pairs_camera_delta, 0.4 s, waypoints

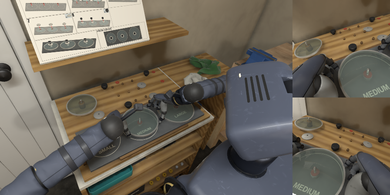R 31 75 819, -40 80 45, -51 -60 61, 51, tips 7 2 123, 11 93 125, 6 44 67, -10 41 60, -22 40 54. L -87 121 761, 30 53 79, 53 60 -60, 49, tips 10 -3 125, 12 -91 125, 7 -45 63, -11 -43 56, -22 -42 51. Base. Camera 671, 5 -73 -68

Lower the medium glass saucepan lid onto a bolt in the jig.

R: position x=-4 y=+6 z=-1 rotation rx=-0.2 ry=-0.9 rz=-0.1 grip=-15 thumb thumb_x=+9 thumb_y=+4 thumb_z=+1 index index_x=+3 index_y=-7 index_z=+1 middle middle_x=+0 middle_y=+0 middle_z=-1 ring ring_x=+0 ring_y=+0 ring_z=+0 little little_x=+1 little_y=+0 little_z=+0 | L: position x=+4 y=+2 z=+5 rotation rx=+0.3 ry=+0.6 rz=+0.0 grip=-15 thumb thumb_x=+10 thumb_y=-11 thumb_z=+1 index index_x=+4 index_y=+11 index_z=+1 middle middle_x=+0 middle_y=+0 middle_z=+0 ring ring_x=+0 ring_y=+0 ring_z=+0 little little_x=+1 little_y=+0 little_z=+0 | base forward=+0 left=+0 turn_left=+0.0
